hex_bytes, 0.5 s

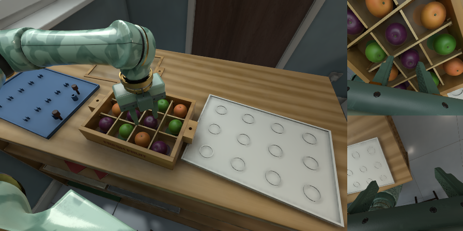R 530 139 135, 0 100 0, 90 0 -44, 110. L -79 375 284, 0 100 0, 91 0 41, 45. Base. Head 26 52. Camera 442, 0 79 61, 100 0 0

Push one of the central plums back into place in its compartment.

8008008008008008000007FA8928178027FF7E4984800800800800800
